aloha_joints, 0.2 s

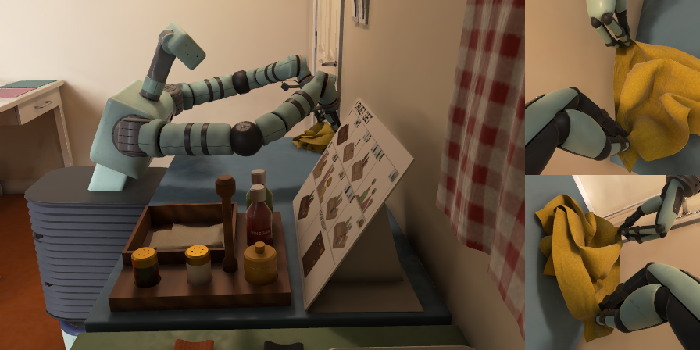R joints 108 40 -45 61 111 -83 -26, 753 -44 77, 39 0 -92, 11 99 4, 0, tips 14 32 105, 19 41 105, 4 40 106. L joints 110 57 -58 80 105 -82 29, 720 119 78, 10 7 -99, -75 67 -3, 0, tips 13 -31 105, 17 -40 105, 6 -40 106. Torso joints 46. Base. Camera 503 -1421 482, 0 93 -37, 100 -1 -2
[1.928, 0.994, -1.005, 1.404, 1.831, -1.433, 0.510, 0.00, 0.013, -0.031, 0.105, 0.017, -0.040, 0.105, 0.006, -0.040, 0.106, 1.892, 0.701, -0.789, 1.065, 1.937, -1.447, -0.458, 0.00, 0.014, 0.032, 0.105, 0.019, 0.041, 0.105, 0.004, 0.040, 0.106, 0.046, 0.000, 0.000, 0.000]

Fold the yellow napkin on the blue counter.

[1.938, 0.983, -0.987, 1.382, 1.872, -1.457, 0.418, 0.00, 0.016, -0.053, 0.096, 0.016, -0.027, 0.098, 0.004, -0.032, 0.102, 1.896, 0.730, -0.786, 1.105, 1.949, -1.469, -0.431, 0.00, 0.014, 0.046, 0.101, 0.017, 0.034, 0.102, 0.004, 0.035, 0.103, 0.046, 0.000, 0.000, 0.000]
